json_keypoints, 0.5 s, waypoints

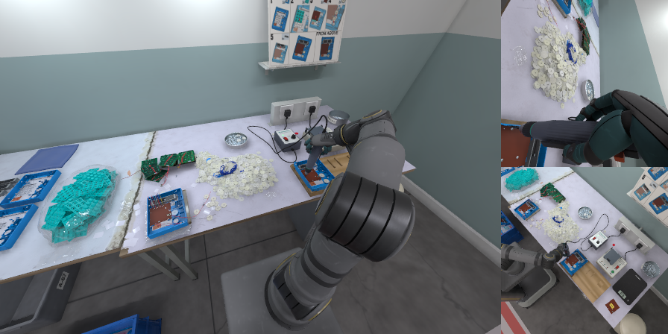R 400 -234 180, 36 -26 -90, 64 77 3, 31, tips 13 14 105, 20 58 105, 5 58 105. Base. Head -17 45. Camera 17 134 573, 68 -21 -71, -29 -96 0
{"arm": {"points": [357.6, -203.1, 287.5, 383.9, -254.1, 179.1, 416.9, -214.8, 180.8], "thumb": [13.1, 14.1, 104.9], "index": [20.4, 58.0, 105.4], "middle": [5.5, 58.2, 105.3]}, "base": [0.0, 0.0, 0.000], "head": [-0.298, 0.787]}

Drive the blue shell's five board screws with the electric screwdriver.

{"arm": {"points": [357.6, -203.0, 293.5, 388.7, -248.4, 185.3, 412.1, -220.5, 186.5], "thumb": [13.2, 30.1, 101.9], "index": [19.1, 49.4, 103.3], "middle": [5.4, 51.0, 102.9]}, "base": [0.9, 0.5, 0.000]}
